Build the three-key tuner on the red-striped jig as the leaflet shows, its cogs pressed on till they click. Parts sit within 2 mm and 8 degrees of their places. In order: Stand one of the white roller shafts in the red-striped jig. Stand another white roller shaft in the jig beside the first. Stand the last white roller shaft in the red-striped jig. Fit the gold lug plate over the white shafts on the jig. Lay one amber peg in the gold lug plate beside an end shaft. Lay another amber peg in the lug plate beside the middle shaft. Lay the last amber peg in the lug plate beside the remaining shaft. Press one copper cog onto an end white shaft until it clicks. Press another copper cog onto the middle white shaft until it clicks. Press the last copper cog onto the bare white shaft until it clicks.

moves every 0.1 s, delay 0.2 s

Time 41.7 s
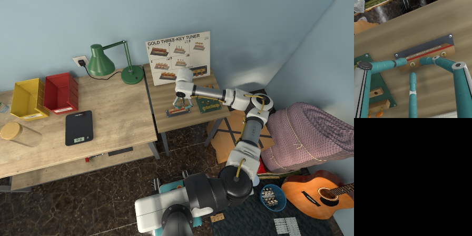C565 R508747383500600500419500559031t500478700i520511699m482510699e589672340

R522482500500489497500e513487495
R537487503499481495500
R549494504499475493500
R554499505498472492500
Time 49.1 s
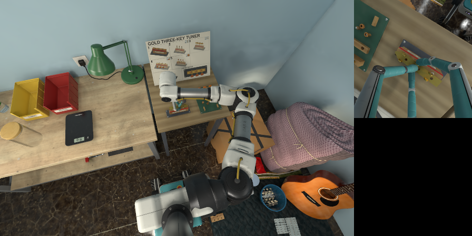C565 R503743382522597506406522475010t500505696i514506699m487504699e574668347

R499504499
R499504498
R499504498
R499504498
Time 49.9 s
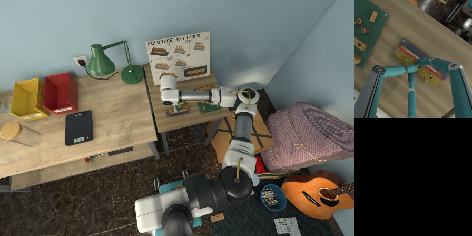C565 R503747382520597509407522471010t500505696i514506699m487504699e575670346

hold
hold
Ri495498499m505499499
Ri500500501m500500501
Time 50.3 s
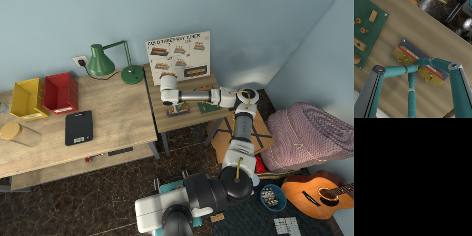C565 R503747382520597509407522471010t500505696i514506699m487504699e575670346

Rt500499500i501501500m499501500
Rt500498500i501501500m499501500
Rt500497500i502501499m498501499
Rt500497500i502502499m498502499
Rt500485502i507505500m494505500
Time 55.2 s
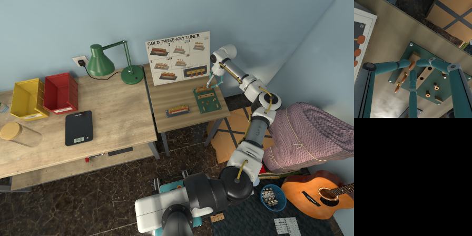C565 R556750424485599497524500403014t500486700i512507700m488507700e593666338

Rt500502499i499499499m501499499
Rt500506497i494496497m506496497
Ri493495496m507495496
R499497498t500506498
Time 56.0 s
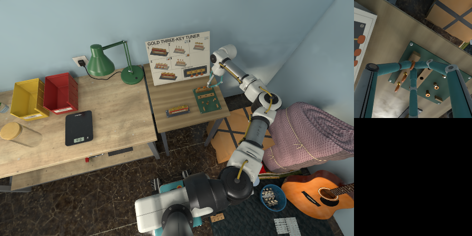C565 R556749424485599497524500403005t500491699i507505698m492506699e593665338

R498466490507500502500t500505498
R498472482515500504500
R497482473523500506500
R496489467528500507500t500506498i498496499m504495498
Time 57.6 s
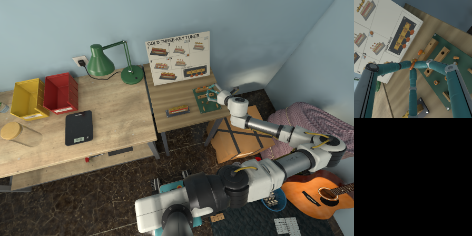C565 R550730403467557575513582444005t500490700i507505699m492505699e633659287

R494501481519499505500
R493501477523499506500
R491499476524499507500
R491498479521498506500
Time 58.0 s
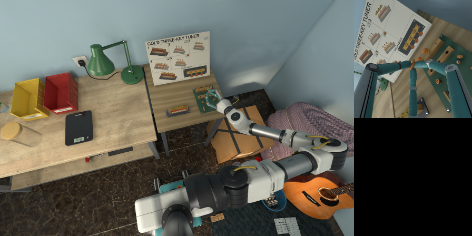C565 R549730397465540585510592461005t500490700i507505699m492505699e634658285

R493497485515498505500t500506498i500496500m503495499
R496498492i501497500m503496499
hold
hold
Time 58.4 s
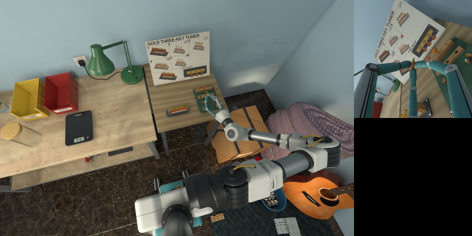C565 R547729391462515591504599485006t500490700i507505699m492505699e633662287

hold
R491502494501500499500
R482505488502499499500
R469511481503498498500
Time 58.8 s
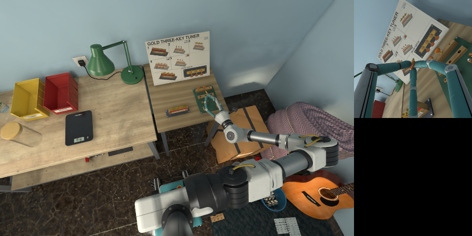C565 R546729390461512591503599488006t500490700i508505699m492505699e633663288

R460515476504498498500e488524522
R454518472505498497500
R451518471505498497500
R451519470505497497500
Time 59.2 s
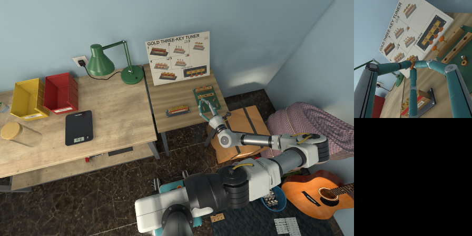C565 R535733384460510591505600492006t500490700i508505699m492505699e630669292

R451520469504497497500
R451519470505497497500
R452519471505498497500e471541518
R454518472504498497500e470538516
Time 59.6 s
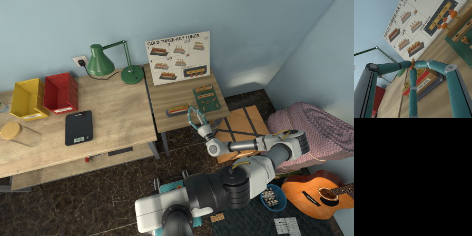C565 R518740374457506590509600498006t500490700i508505699m492505699e623682302

R458516474504498498500
R467513482503498498500
R476510491
R486506501501499499500
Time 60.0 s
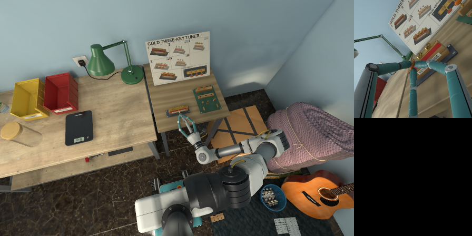C565 R503747365455503589512599503006t500490700i508505699m492505699e612697308

R491504505
R496501505
R498500502
hold
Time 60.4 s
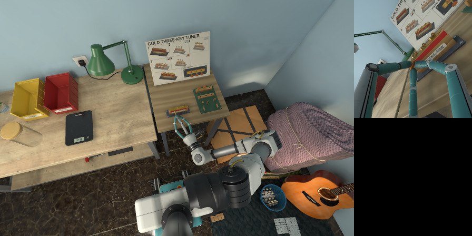C565 R498749365454502589513599505006t500490700i508505699m492505699e607703309

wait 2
R499498500
R499498502499500500500
R499498503
R499499504
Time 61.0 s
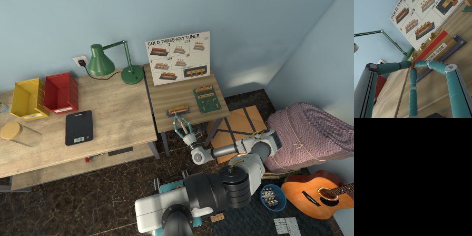C565 R498749366454502589513599504006t500490700i508505699m492505699e607703310

R498499504
R498499505
R497499505
R498499505
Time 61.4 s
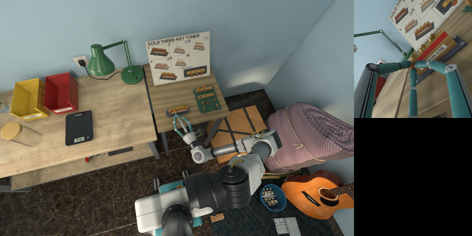C565 R498749367454503589513599504006t500490700i508505699m492505699e607702310

R498499505
R498499505
R497499505
R497499504
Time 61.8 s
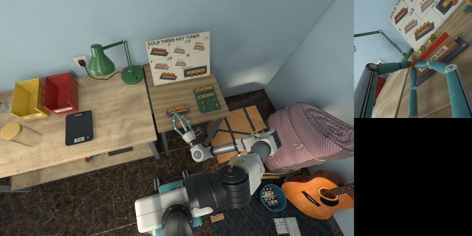C565 R497749369454503589513599503006t500490700i508505699m492505699e607702311

R498499504
R498499503
R498499504
R499499499i499496499m503495498
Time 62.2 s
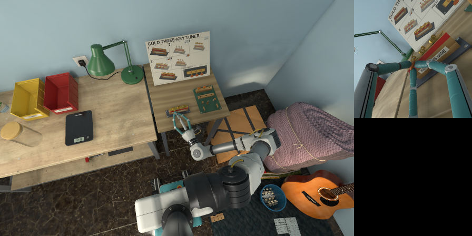C565 R496749371454503589513599504006t500490700i508505699m492505699e606702311

Rm504494498
hold
Rm503495498
hold
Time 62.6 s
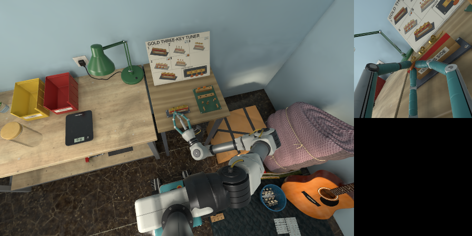C565 R496749371454503589513599503006t500490700i508505699m493505699e606702311

hold
Rt500505498i499497499m502496498
Rm502496499
R500499497
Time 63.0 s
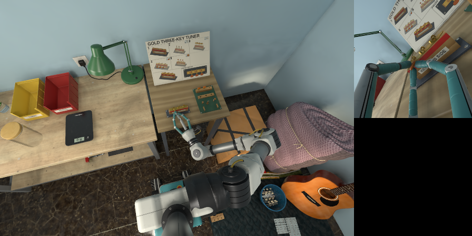C565 R496749371454503589513599503005t500490700i508505699m493505699e606702311

R500499496
R499499495500503502500
R497499496500505503500
R496499497500506505500
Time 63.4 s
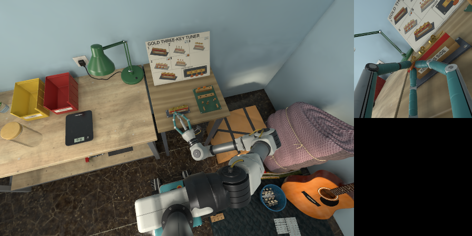C565 R497749371454503589513599503006t500490699i508505699m493505699e606702311

R496500498500507505500
R496500498500507505500
R496500498500507505500
R496499498501506505500
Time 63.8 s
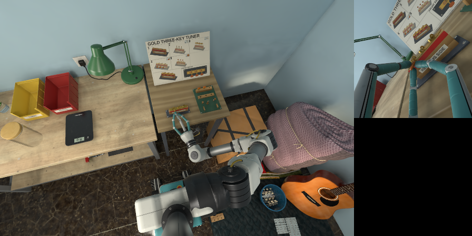C565 R496749370460501591509600503006t500490699i508505699m493505699e603706311

R496500498500506504500
R497499500
R498498502500502501500
R498498502
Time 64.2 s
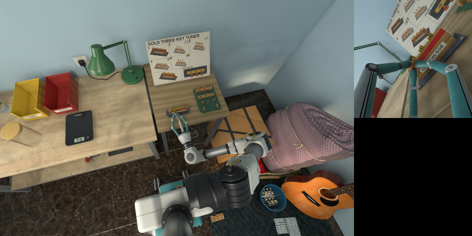C565 R495750370467499594503600502006t500490699i508505699m493505699e599712310

R498499502
R498499502
R498499502
hold
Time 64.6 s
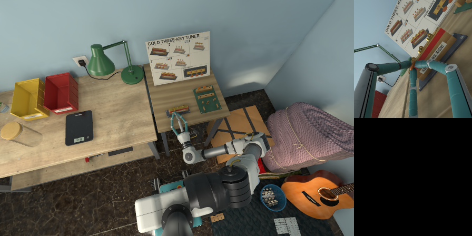C565 R495749371468499595502600502006t500490699i508505699m493505699e598713310

hold
hold
hold
R500499500
R499499501500499500500
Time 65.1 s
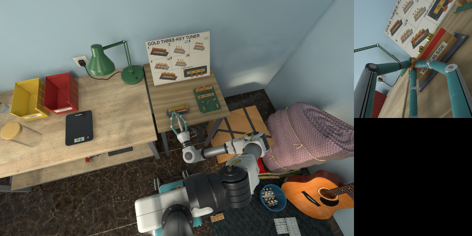C565 R495750372468499595502600502006t500490699i508505699m493505699e598713310

hold
hold
hold
hold
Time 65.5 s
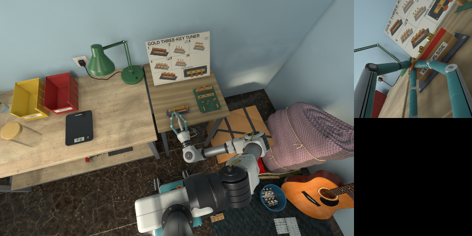C565 R495750373468499595502600502006t500490699i508505699m493505699e598712311

Rt500504499m501497499
Rt500501500i500499500m500499500
Rt500499500i501500500m499500500
Rt500499500i502501500m499501500
Rt500498500i502501500m498501500
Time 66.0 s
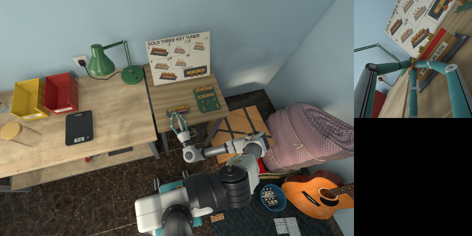C565 R495750373468499595502600502007t500490700i508505699m492505699e598712311

Rt500498500i503502500m497501500
Rt500496500i504502500m495502500
hold
Rt500497500
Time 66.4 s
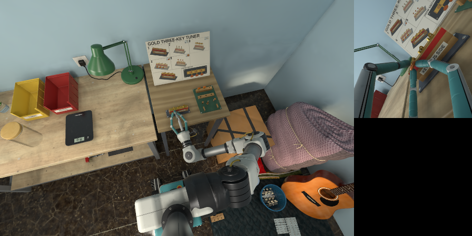C565 R495750373468499595502600502012t500487700i511507699m490507699e598712311

hold
R500499497m499500500
R503499491i501500500
R506496485499500500500
R510486486492499498500
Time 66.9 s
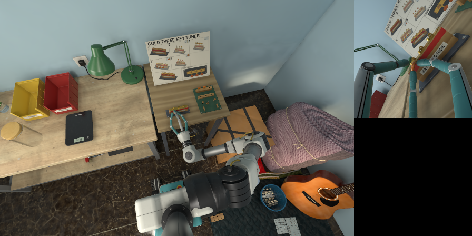C565 R495750372468499595502600502019t500483700i513508699m486508699e598712311

R514475492484497497500e534464498
R518464502476496496500
R521461512470495495500
R525466523468496494500
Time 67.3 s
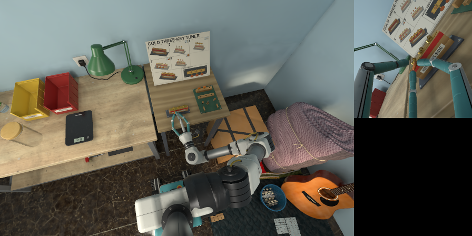C565 R498746369466507594504600493020t500483700i514508699m486508699e604707309

R529475532468498493500
R532486539470499493500
R532492542471500493500
R532496543472500494500
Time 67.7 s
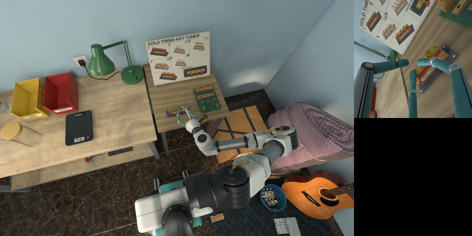C565 R507738376464543583511590458020t500483700i514508699m486508699e618685308

R532497542473501494500
R532498543473501493500
R532498544473501493500
R532498546472500493500
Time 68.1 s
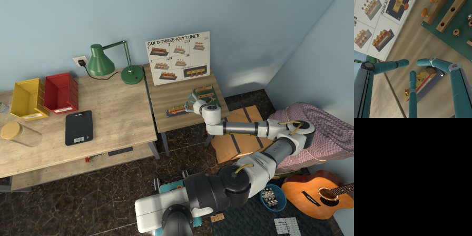C565 R519738390469571564518570431020t500483700i514508699m486508699e623670308

R534499548470500492500e471478540
R535499550468500492500e459481549
R533498548470500492500
R529498543472500493500
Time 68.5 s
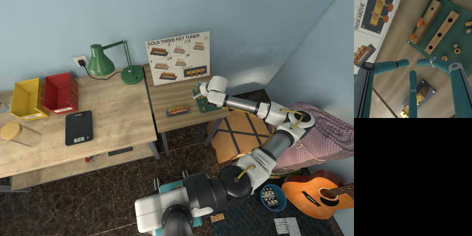C565 R532739405476590537522542412020t500483700i514508699m486508699e617662318

R522498533478500495500
R516498523484500496500
R509499512
R505499504497501498500
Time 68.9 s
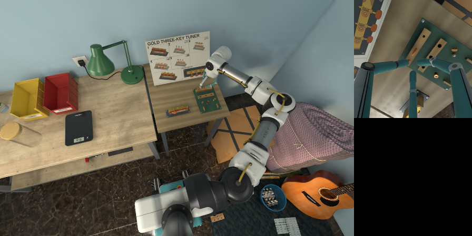C565 R544740419483598504524508403020t500483700i514508699m486508699e599658334

hold
hold
hold
R499506499
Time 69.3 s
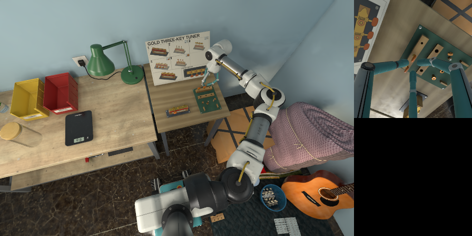C565 R547740422485599496524500403020t500483700i514508699m486508699e593658339

R499513498
R499517498
R499518499
R500515499
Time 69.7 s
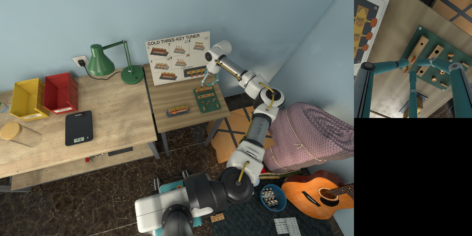C565 R546742422485599497524500403020t500483700i514508699m486508699e592659339

R499513498
R499508498
hold
hold
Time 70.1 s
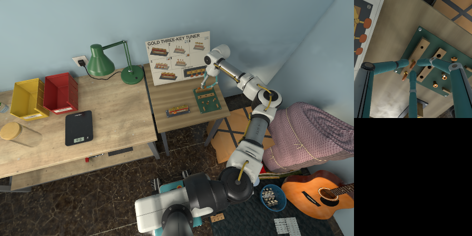C565 R547748422485599496523500403020t500483700i514508699m486508699e592662339

hold
Rt500503500i498499500m502499500
Rt500506500i496498500m504498500
hold
Rt500506500i496498500m504498500
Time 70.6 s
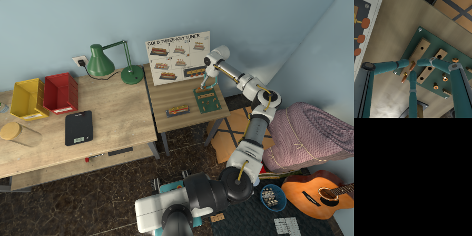C565 R546750422485599497524500403018t500485700i513507699m487508699e592662339

Rt500506500i496498500m504498500
Rt500501499m504497500
Rt500504498i496497498m504497498
Rt500506497i494495497m507495497
